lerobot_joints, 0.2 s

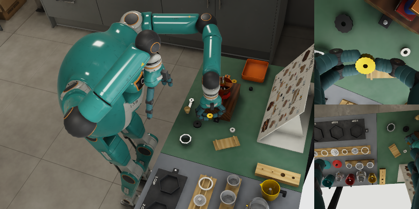R joints 133 73 -71 96 127 -115 -27, 375 -206 471, 1 0 -100, 0 100 0, 126, tips 0 -75 146, 12 74 147, -12 74 147. L joints 97 42 -81 96 -89 81 101, 462 51 90, -3 -1 -100, 89 46 -3, 17, tips 0 18 129, 12 -16 130, -12 -16 130. Torso joints 461. Base. Camera 789 -893 1352, -35 56 -75, 91 40 -12
{"right_j1.pos": 133.3, "right_j2.pos": 72.8, "right_j3.pos": -70.6, "right_j4.pos": 96.0, "right_j5.pos": 127.1, "right_j6.pos": -115.2, "right_j7.pos": -26.9, "right_grip.pos": 100, "right_thumb_x.pos": 0.0, "right_thumb_y.pos": -74.9, "right_thumb_z.pos": 145.6, "right_index_x.pos": 11.5, "right_index_y.pos": 73.6, "right_index_z.pos": 146.7, "right_middle_x.pos": -11.5, "right_middle_y.pos": 73.6, "right_middle_z.pos": 146.7, "left_j1.pos": 97.1, "left_j2.pos": 42.0, "left_j3.pos": -81.1, "left_j4.pos": 95.6, "left_j5.pos": -88.6, "left_j6.pos": 80.5, "left_j7.pos": 101.1, "left_grip.pos": 14, "left_thumb_x.pos": 0.0, "left_thumb_y.pos": 18.1, "left_thumb_z.pos": 128.8, "left_index_x.pos": 11.5, "left_index_y.pos": -16.3, "left_index_z.pos": 130.3, "left_middle_x.pos": -11.5, "left_middle_y.pos": -16.5, "left_middle_z.pos": 130.5, "t1.pos": 461.3, "forward.pos": 0.0, "left.pos": 0.0, "turn_left.pos": 0.0}

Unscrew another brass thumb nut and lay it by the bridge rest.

{"right_j1.pos": 133.3, "right_j2.pos": 72.8, "right_j3.pos": -70.6, "right_j4.pos": 96.0, "right_j5.pos": 127.2, "right_j6.pos": -115.2, "right_j7.pos": -26.9, "right_grip.pos": 100, "right_thumb_x.pos": 0.0, "right_thumb_y.pos": -74.9, "right_thumb_z.pos": 145.6, "right_index_x.pos": 11.5, "right_index_y.pos": 73.6, "right_index_z.pos": 146.8, "right_middle_x.pos": -11.5, "right_middle_y.pos": 73.6, "right_middle_z.pos": 146.8, "left_j1.pos": 93.9, "left_j2.pos": 39.1, "left_j3.pos": -82.9, "left_j4.pos": 93.7, "left_j5.pos": -92.3, "left_j6.pos": 77.1, "left_j7.pos": 110.8, "left_grip.pos": 2, "left_thumb_x.pos": 0.0, "left_thumb_y.pos": 10.1, "left_thumb_z.pos": 125.8, "left_index_x.pos": 11.5, "left_index_y.pos": -9.8, "left_index_z.pos": 127.3, "left_middle_x.pos": -11.5, "left_middle_y.pos": -8.4, "left_middle_z.pos": 126.5, "t1.pos": 461.3, "forward.pos": 0.2, "left.pos": -0.1, "turn_left.pos": 0.0}
